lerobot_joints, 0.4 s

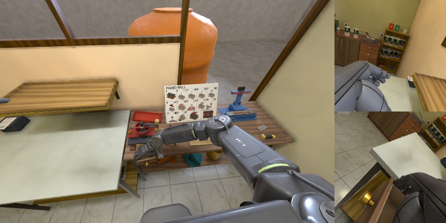R joints 64 12 -111 76 94 -27 -39, 421 80 54, 2 0 -100, -7 100 0, 81, tips 11 -20 99, 18 95 101, 4 94 104, -10 94 100, -24 87 86. L joints 13 142 -4 142 -111 78 6, 398 422 551, 79 25 -56, 30 -95 0, 81, tips 13 10 103, 18 -89 104, 3 -89 105, -11 -90 102, -24 -88 86. Torso joints 847. Base. Head -9 46. Camera 133 -10 739, 69 -11 -72, -15 -99 0
{"right_j1.pos": 64.4, "right_j2.pos": 12.1, "right_j3.pos": -110.9, "right_j4.pos": 75.8, "right_j5.pos": 93.7, "right_j6.pos": -26.7, "right_j7.pos": -39.5, "right_grip.pos": 100, "right_thumb_x.pos": 10.7, "right_thumb_y.pos": -20.2, "right_thumb_z.pos": 98.5, "right_index_x.pos": 17.9, "right_index_y.pos": 95.0, "right_index_z.pos": 101.0, "right_middle_x.pos": 4.2, "right_middle_y.pos": 93.9, "right_middle_z.pos": 103.9, "right_ring_x.pos": -10.0, "right_ring_y.pos": 94.2, "right_ring_z.pos": 100.0, "right_little_x.pos": -23.6, "right_little_y.pos": 87.0, "right_little_z.pos": 86.3, "left_j1.pos": 12.9, "left_j2.pos": 142.3, "left_j3.pos": -4.3, "left_j4.pos": 142.4, "left_j5.pos": -111.3, "left_j6.pos": 77.8, "left_j7.pos": 5.8, "left_grip.pos": 100, "left_thumb_x.pos": 12.6, "left_thumb_y.pos": 10.3, "left_thumb_z.pos": 103.3, "left_index_x.pos": 17.8, "left_index_y.pos": -89.0, "left_index_z.pos": 104.3, "left_middle_x.pos": 3.3, "left_middle_y.pos": -89.5, "left_middle_z.pos": 105.3, "left_ring_x.pos": -10.6, "left_ring_y.pos": -90.1, "left_ring_z.pos": 102.1, "left_little_x.pos": -23.6, "left_little_y.pos": -87.9, "left_little_z.pos": 85.7, "t1.pos": 847.2, "forward.pos": 0.0, "left.pos": 0.0, "turn_left.pos": 0.0, "pan.pos": -8.6, "tilt.pos": 45.8}

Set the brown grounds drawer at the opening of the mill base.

{"right_j1.pos": 64.4, "right_j2.pos": 11.3, "right_j3.pos": -110.5, "right_j4.pos": 74.0, "right_j5.pos": 93.6, "right_j6.pos": -26.5, "right_j7.pos": -38.0, "right_grip.pos": 100, "right_thumb_x.pos": 10.7, "right_thumb_y.pos": -8.2, "right_thumb_z.pos": 102.5, "right_index_x.pos": 17.2, "right_index_y.pos": 85.0, "right_index_z.pos": 104.2, "right_middle_x.pos": 3.9, "right_middle_y.pos": 83.1, "right_middle_z.pos": 105.7, "right_ring_x.pos": -10.1, "right_ring_y.pos": 88.3, "right_ring_z.pos": 101.8, "right_little_x.pos": -23.7, "right_little_y.pos": 86.7, "right_little_z.pos": 86.8, "left_j1.pos": 12.9, "left_j2.pos": 142.4, "left_j3.pos": -4.2, "left_j4.pos": 142.4, "left_j5.pos": -111.2, "left_j6.pos": 77.9, "left_j7.pos": 5.9, "left_grip.pos": 100, "left_thumb_x.pos": 12.6, "left_thumb_y.pos": 10.3, "left_thumb_z.pos": 103.3, "left_index_x.pos": 17.8, "left_index_y.pos": -89.0, "left_index_z.pos": 104.3, "left_middle_x.pos": 3.3, "left_middle_y.pos": -89.5, "left_middle_z.pos": 105.3, "left_ring_x.pos": -10.6, "left_ring_y.pos": -90.1, "left_ring_z.pos": 102.1, "left_little_x.pos": -23.6, "left_little_y.pos": -87.9, "left_little_z.pos": 85.7, "t1.pos": 847.2, "forward.pos": 0.0, "left.pos": 0.0, "turn_left.pos": 0.0, "pan.pos": -8.6, "tilt.pos": 45.8}
